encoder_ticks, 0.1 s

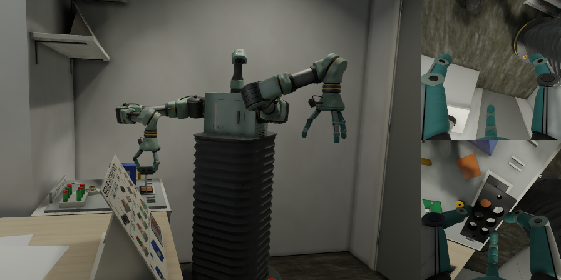R joints 75 63 -82 136 -137 113 85, 349 -277 113, 2 -2 -100, -65 76 -3, 53, tips 0 -44 145, 22 20 141, -22 20 141. L joints 99 1 65 106 17 143 101, 330 501 334, 0 0 -100, 0 -100 0, 142, tips 0 82 147, 71 -41 147, -71 -41 147. Torso joints 321. Base. Camera 1593 737 470, -86 -48 -13, -49 87 3
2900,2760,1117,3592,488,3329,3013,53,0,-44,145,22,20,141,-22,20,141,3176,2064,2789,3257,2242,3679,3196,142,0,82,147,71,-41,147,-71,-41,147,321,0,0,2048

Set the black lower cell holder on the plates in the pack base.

2889,2759,1113,3590,479,3319,3017,38,0,-22,139,14,9,137,-15,9,137,3176,2064,2789,3257,2242,3679,3196,142,0,82,147,71,-41,147,-71,-41,147,321,0,0,2048
